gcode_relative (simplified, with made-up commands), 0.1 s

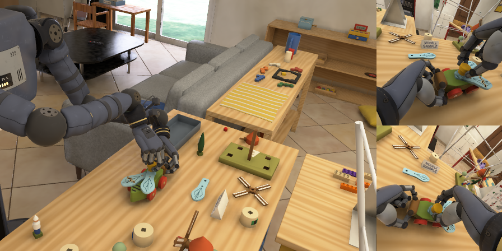R 557 104 94, -1 0 -100, 93 -37 -1, 24, tips 15 27 124, 24 67 125, 6 66 125, -10 40 63, -21 39 56. L 563 159 28, -10 -80 -60, -99 12 0, 26, tips 16 -20 107, 16 -77 108, 6 -45 62, -10 -43 56, -22 -42 51. Camera 912 -781 781, -24 84 -49, 94 33 11

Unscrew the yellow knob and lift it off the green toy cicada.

T1 G91 G1 X0.4 Y-0.2 Z0.3 A0.1 B0.1 C11.9 S9.4
T1 M100 (thumb) 0.4 1.1 -0.1
T1 M100 (index) -0.4 -1.5 0.4
T1 M100 (middle) 0.0 -1.3 0.0
T1 M100 (little) -0.4 0.0 -1.6
T2 G91 G1 X0.0 Y0.0 Z0.0 A0.0 B0.0 C0.0 S11.3
T2 M100 (index) 0.7 -0.5 1.4
